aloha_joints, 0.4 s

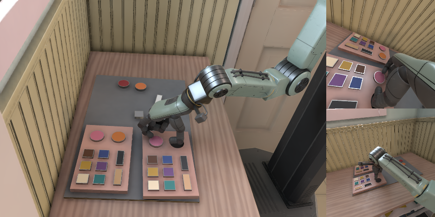R joints -18 7 103 -22 -81 47, 601 113 35, 2 10 -99, 88 -48 -3, 30, tips 21 22 129, 22 90 130, 8 52 89, -14 48 79. Torso joints 631. Camera 782 713 706, -21 -73 -65, -98 20 9
[-0.318, 0.119, 1.794, -0.378, -1.414, 0.813, 0.26, 0.021, 0.022, 0.129, 0.022, 0.090, 0.130, 0.008, 0.052, 0.089, -0.014, 0.048, 0.079, 0.631]

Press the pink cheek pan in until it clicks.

[-0.357, 0.158, 1.750, -0.400, -1.529, 0.791, 0.26, 0.021, 0.022, 0.129, 0.021, 0.090, 0.130, 0.008, 0.052, 0.089, -0.014, 0.049, 0.079, 0.631]
